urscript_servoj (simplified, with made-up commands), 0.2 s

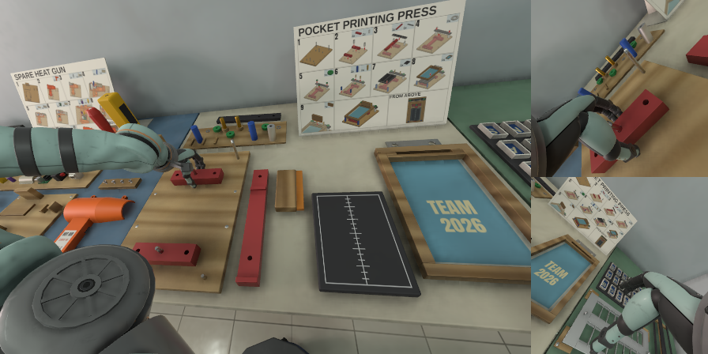R joints 108 91 -62 106 124 -89 51, 540 -272 1085, 0 0 -100, 94 34 0, 81, tips 13 -10 103, 18 89 104, 3 90 105. L joints 74 136 -83 139 73 -50 89, 367 478 880, -1 1 -100, -86 -51 1, 47, tips 13 -9 105, 20 -68 105, 5 -69 106. Torso joints 143. Base. Head 36 35. Camera 200 53 1251, 49 49 -72, 57 -81 -15
right: servoj([1.8786, 1.5844, -1.0765, 1.8475, 2.1690, -1.5494, 0.8879])
right: rq_move(0)
right: set_thumb([0.013, -0.010, 0.103])
right: set_index([0.018, 0.089, 0.104])
right: set_middle([0.003, 0.090, 0.105])
left: servoj([1.2981, 2.3715, -1.4430, 2.4187, 1.2706, -0.8740, 1.5599])
left: rq_move(108)
left: set_thumb([0.013, -0.009, 0.105])
left: set_index([0.020, -0.068, 0.105])
left: set_middle([0.005, -0.069, 0.106])
set_torso([0.143])
set_base([0.000, 0.000, 0.0000])
set_head([0.6319, 0.6040])

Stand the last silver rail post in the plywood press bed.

right: servoj([1.8785, 1.5855, -1.0763, 1.8482, 2.1694, -1.5491, 0.8877])
left: servoj([1.2985, 2.4137, -1.3657, 2.4150, 1.4039, -0.8986, 1.4784])
left: rq_move(107)
left: set_middle([0.005, -0.068, 0.106])
set_base([0.000, 0.000, -0.0004])
